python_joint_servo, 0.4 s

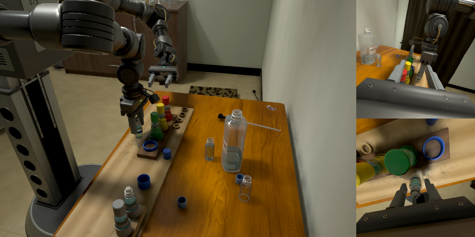R joints 94 4 -116 109 -64 -5 13, 418 -52 62, 0 0 -100, -1 -100 0, 46. L joints 54 53 -98 111 12 24 -126, 445 95 159, 17 -99 0, -99 -17 0, 52. Torso joints 704. Base. Camera 794 -728 590, -26 79 -55, 95 31 -2
right.servo_j([1.637, 0.073, -2.027, 1.907, -1.118, -0.081, 0.235])
right.gripper.move(0.046)
left.servo_j([0.947, 0.930, -1.706, 1.945, 0.213, 0.424, -2.198])
left.gripper.move(0.052)
torso.move(0.704)
base.move(0.000, 0.000, 0.000)

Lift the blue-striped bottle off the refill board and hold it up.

right.servo_j([1.636, 0.073, -2.027, 1.906, -1.118, -0.080, 0.234])
right.gripper.move(0.024)
